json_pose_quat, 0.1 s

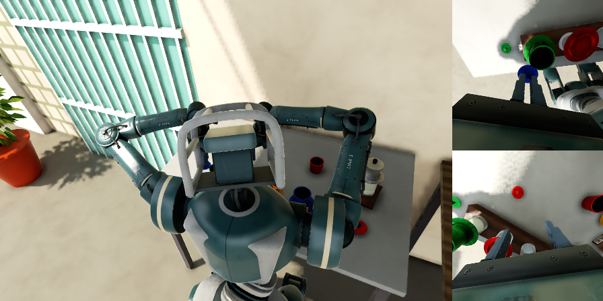R 413 31 189, 8 5 -100, 58 -81 1, 72. L 294 230 231, -7 5 -100, -52 -85 -1, 11. Base. Camera -374 -168 964, 68 30 -67, 30 -95 -13
{"right": {"position": [0.413, 0.031, 0.189], "rotation": [0.012, -0.951, -0.306, -0.047], "gripper": 0.072}, "left": {"position": [0.294, 0.230, 0.231], "rotation": [0.015, -0.962, 0.270, 0.042], "gripper": 0.011}, "base": [0.000, 0.000, 0.000]}

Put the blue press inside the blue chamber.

{"right": {"position": [0.436, -0.005, 0.176], "rotation": [0.010, -0.951, -0.306, -0.038]}, "left": {"position": [0.289, 0.171, 0.237], "rotation": [0.010, -0.962, 0.270, 0.041], "gripper": 0.008}}
